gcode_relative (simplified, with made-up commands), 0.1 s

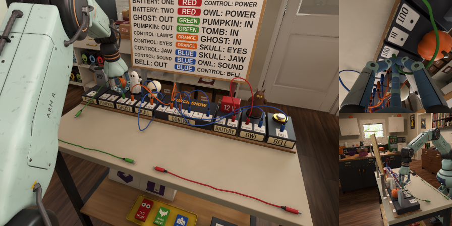R 591 242 97, 18 0 -98, 98 -5 18, 2, tips 0 -8 147, 7 5 147, -8 5 147. Base. Camera -41 -224 491, 77 30 -56, 36 -93 0

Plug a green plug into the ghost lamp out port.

G91 G1 X-1.1 Y0.2 Z-2.5 A0.0 B0.0 C0.0 S0.0
